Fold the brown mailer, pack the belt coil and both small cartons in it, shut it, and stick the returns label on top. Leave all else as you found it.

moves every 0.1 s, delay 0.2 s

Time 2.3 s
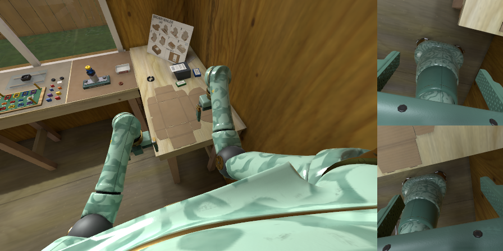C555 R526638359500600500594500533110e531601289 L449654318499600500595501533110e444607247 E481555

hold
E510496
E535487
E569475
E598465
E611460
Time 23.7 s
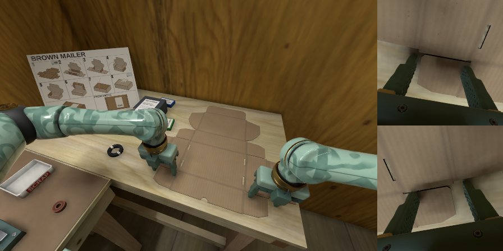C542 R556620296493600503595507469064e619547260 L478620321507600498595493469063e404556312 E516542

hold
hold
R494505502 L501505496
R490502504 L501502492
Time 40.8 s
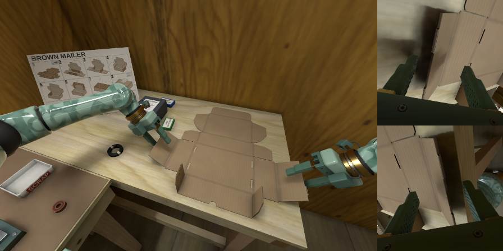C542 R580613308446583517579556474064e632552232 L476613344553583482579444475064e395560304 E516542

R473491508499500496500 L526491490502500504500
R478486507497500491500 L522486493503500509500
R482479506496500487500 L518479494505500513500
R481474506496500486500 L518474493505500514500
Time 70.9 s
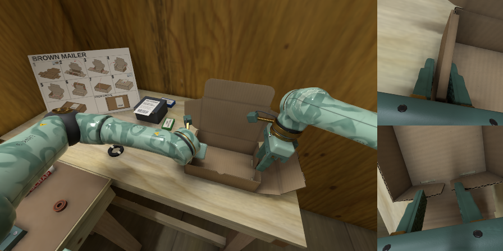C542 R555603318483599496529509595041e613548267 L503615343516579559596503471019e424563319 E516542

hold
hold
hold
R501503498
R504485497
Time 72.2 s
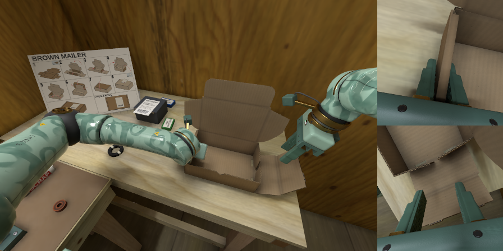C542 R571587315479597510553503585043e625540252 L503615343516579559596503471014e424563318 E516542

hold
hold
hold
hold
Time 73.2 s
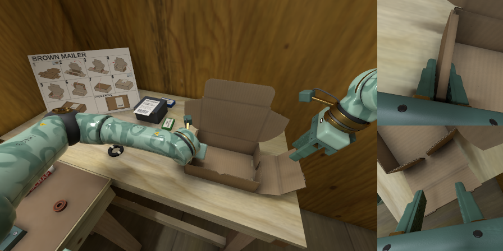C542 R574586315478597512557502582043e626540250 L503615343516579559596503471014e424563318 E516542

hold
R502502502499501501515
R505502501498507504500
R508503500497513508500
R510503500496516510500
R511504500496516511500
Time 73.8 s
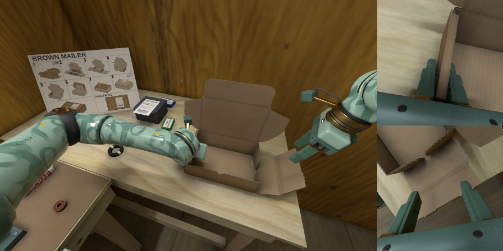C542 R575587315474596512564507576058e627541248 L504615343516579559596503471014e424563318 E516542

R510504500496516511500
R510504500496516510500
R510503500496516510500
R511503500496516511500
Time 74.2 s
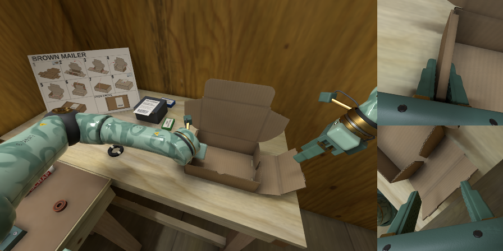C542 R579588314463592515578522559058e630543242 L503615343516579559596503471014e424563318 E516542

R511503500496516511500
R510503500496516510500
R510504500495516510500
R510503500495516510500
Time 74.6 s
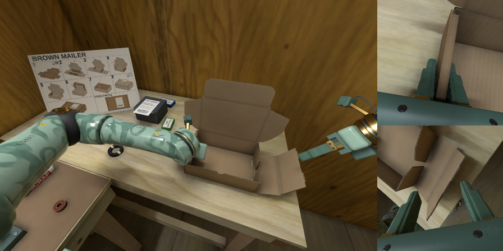C542 R584589314453586520585539535058e632544236 L503615343516579559595503471014e424563318 E516542

R510504500496516510500
R510503500496516510500
R510503500496516510500
R510503500496516510500
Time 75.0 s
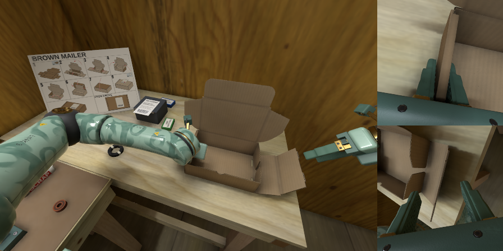C542 R587590313447581526585551515058e634546230 L503615343516579559595503470014e424563318 E516542

R510503500496516510500
R510504500496516511500
R510506500497515511500
R509512500497514511500
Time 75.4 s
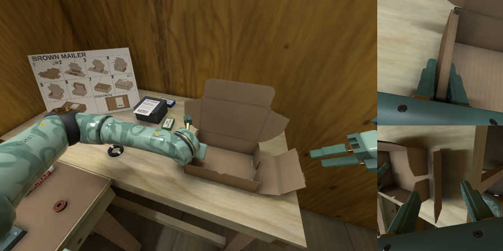C542 R592591312442573535575565490058e635546223 L503615343516579559595503470014e424563318 E516542

R508525501499509511500e500507492
R506537502501504512500e499511498
R496537504
R485526507
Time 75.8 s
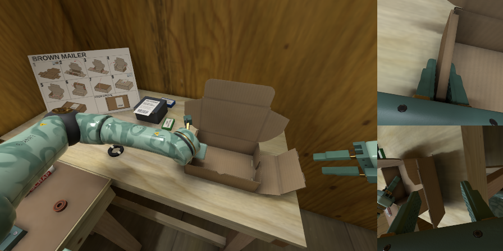C542 R595600312436565541563575481058e635550220 L504616343516579559595503470014e424563318 E516542

R470510511501501499500
R460498515501502498500
R455492517502503498500
R454492517502503498500
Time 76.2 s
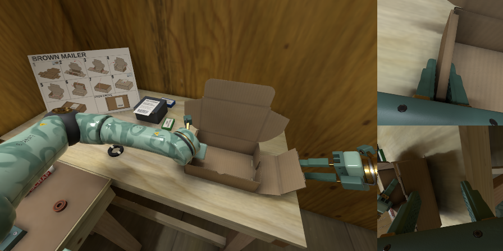C542 R581605316437564544563576481058e634552224 L503615343516579559595503470014e424563319 E516542

R454492517502502498500
R455493517501502497500e493493531
R460496515501504491500
R468500513501506485500
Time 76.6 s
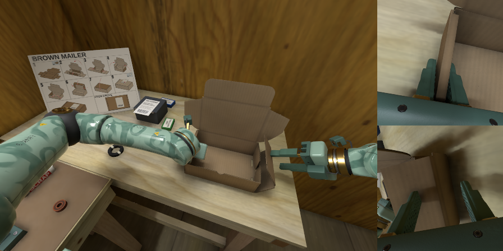C542 R565601322440564547564574481058e632551235 L503615343516579559595503470014e424563319 E516542

R477502511502507482500
R485503510503507481500
R491506508503506481500
R496510507503506481500
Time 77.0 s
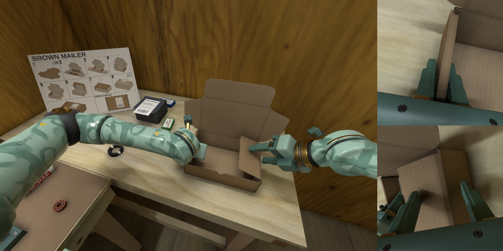C542 R554601325460575553578558477058e627546248 L503615343516579559595503470014e424563318 E516542

R497513506503505481500
R498516506503504481500
R500518506503503482500
R503519505503503482500
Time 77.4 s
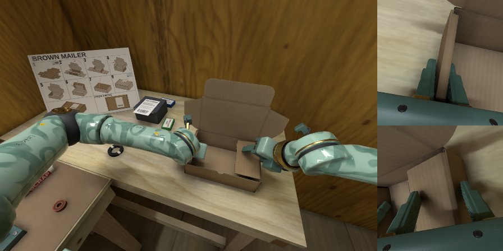C542 R553605326487580559590535473058e620546259 L503615343516579559595503471014e424563319 E516542

R508518502503502481500
R512514500504502482500
R510508500502501488500
hold
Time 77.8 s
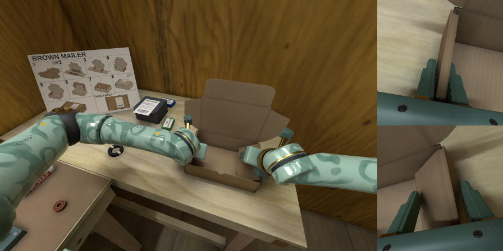C542 R555611326510577564595511471058e614549266 L504615343516579559595503470014e424563318 E516542

hold
hold
R506503501498500494460
R509504500497501489460e492494509
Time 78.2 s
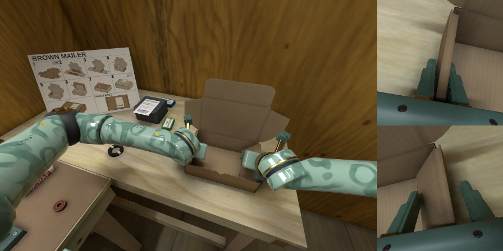C542 R556612326514576564596507471058e613549267 L504615343516579559595503471014e424563318 E516542

R507507500497501492460e492496508
R505509501498500497487
R506516501
R505522501498501498500
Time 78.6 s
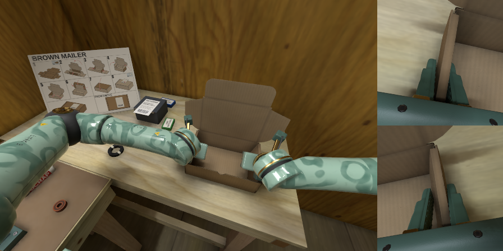C542 R558612326519576563596499472019e611548269 L504615343515579560596503471014e425563319 E516542

R504524501
R504525501496501498493
L500515504
hold
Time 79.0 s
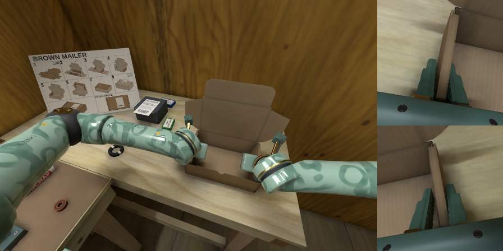C542 R558614327520574564596499471019e611550269 L504616344515579560596504471014e425563319 E516542

hold
R504514500496501498490
R504506500
R504502500496501498491
R503500500496500497492
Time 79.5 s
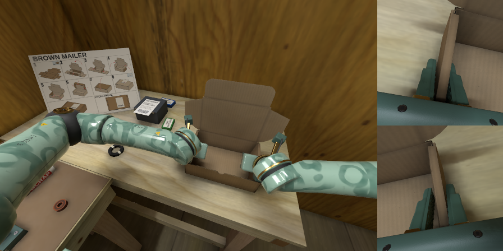C542 R558613326520575564596500471016e611550269 L504615343515579559596503471014e425563319 E516542

R500500501498500497494
R499501502499500498495
R499501502499500499495
hold
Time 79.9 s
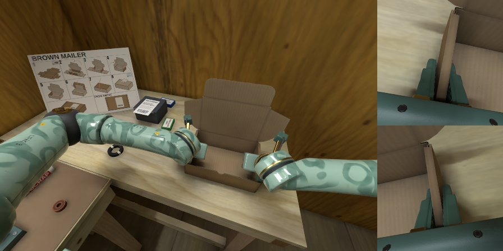C542 R558613326520576562596498471009e611549268 L503615343515579560596503471014e424563319 E516542

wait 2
R500503502499501499510
R500505502499501499504
R500508502
R502511501499500499500
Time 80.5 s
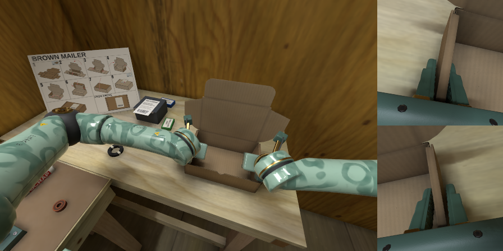C542 R558613326520576562596498471015e611549269 L504615343515579560596503471014e424563319 E516542

R502515501
R503518501e497506502
R503519501
R503519501
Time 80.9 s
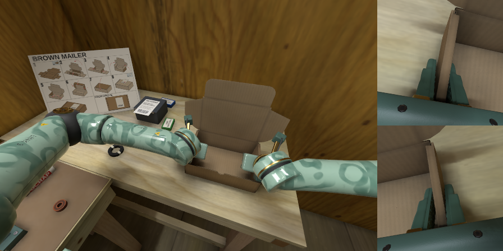C542 R558614326520576562596498471015e611550269 L504615344515579560596504471014e425563319 E516542

hold
hold
R503517502
hold
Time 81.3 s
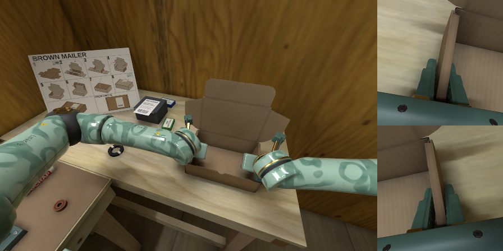C542 R558615326520578560596498471015e611549269 L504615343515579560596504471014e425563319 E516542

R503516502502500498493
R503511502502501498493
R503507502502501497493
R502506502502500497494
R501507503503499497494
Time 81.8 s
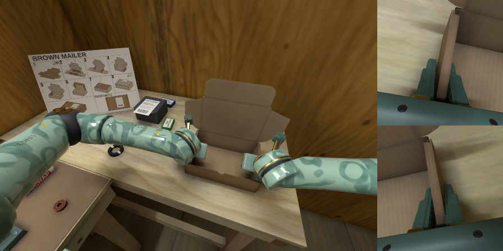C542 R558615325520578559595499470012e611549269 L504615343515579559596504471014e424563319 E516542

R501511503503499497494
R501516503
R501517503502499496495
R501517503503500496495
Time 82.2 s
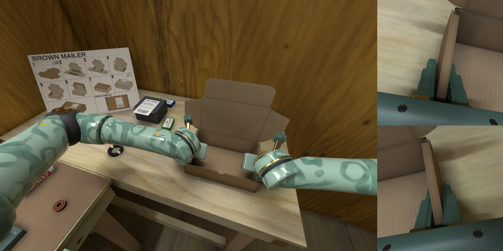C542 R558615326519578559595499470009e611549269 L504615344515579560596504471014e424563319 E516542

R501517503503500497500
hold
hold
R500517503503500497510 L500515504504500499512
R500517503503500497505
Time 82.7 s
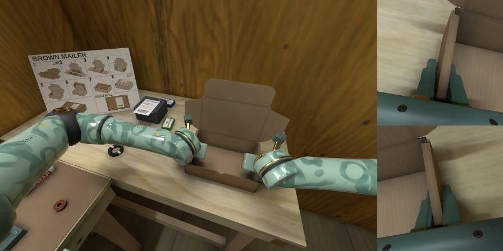C542 R558615326519578559596499470009e611549269 L504615344515579560596504471014e424563319 E516542

hold
hold
hold
hold
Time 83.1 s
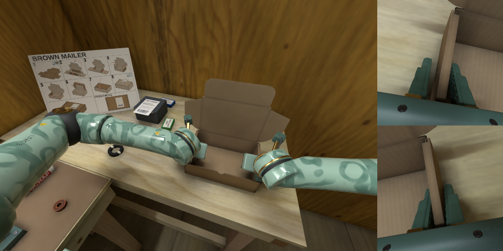C542 R558615325519579559596498471014e611549269 L504615343515579560596503471026e424563319 E516542

hold
hold
hold
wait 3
R501515503
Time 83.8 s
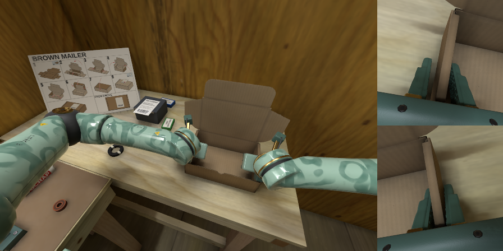C542 R558615325519579559596498471014e611549269 L504615343515579560596503471026e424563319 E516542

hold
hold
hold
R501515503504501497540 L500504503504500499540
R501513503504501497540 L499492501504500499540
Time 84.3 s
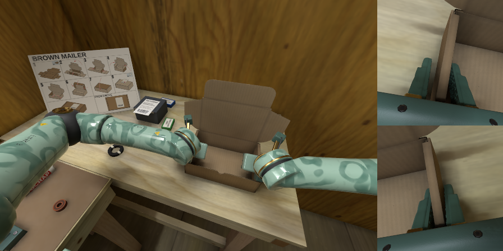C542 R558615325519579559596498471014e611549269 L504615343515579560596503471026e424563319 E516542

R500501502500500500500 L500501502500500500540
L501505503499500500522
R501501504
R500502501503500499462 L500502500
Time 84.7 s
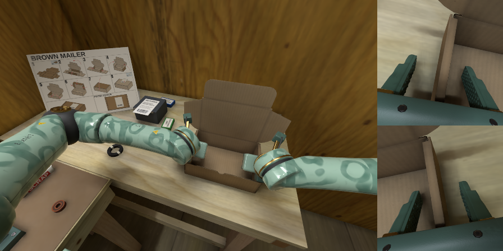C542 R558615324518581556596498472054e611548268 L503615343515580558596504471077e424562318 E516542

hold
hold
R500497500504501498540 L501497500503500499500
R500490499506500497540 L500490499504500499500
